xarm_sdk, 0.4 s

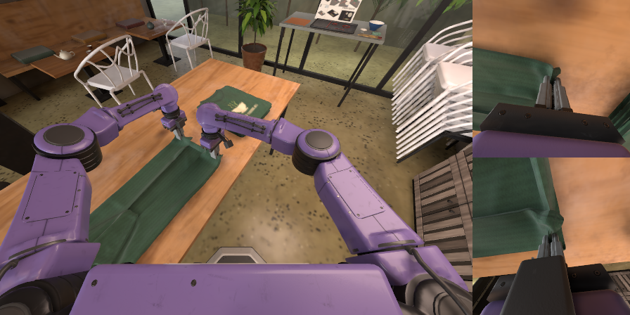R 536 92 40, -3 2 -100, 85 -53 -4, 6. L 645 267 40, -3 2 -100, 85 -53 -3, 8. Base. Head 0 54. Camera 123 0 591, 58 0 -81, 0 -100 0
right.set_servo_cartesian([535.6, 92.4, 39.7, -178.0, -0.1, 57.8])
right.set_gripper_position(56)
left.set_servo_cartesian([645.4, 267.0, 40.4, -178.0, 0.0, 58.0])
left.set_gripper_position(71)
base.move(0.0, 0.0, 0.0)
head.move(0.0, 54.4)

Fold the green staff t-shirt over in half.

right.set_servo_cartesian([516.9, 104.4, 80.2, -173.6, 0.1, 57.8])
right.set_gripper_position(53)
left.set_servo_cartesian([627.0, 279.6, 81.6, -173.5, 0.2, 58.0])
left.set_gripper_position(49)
base.move(-0.1, 0.0, 0.0)
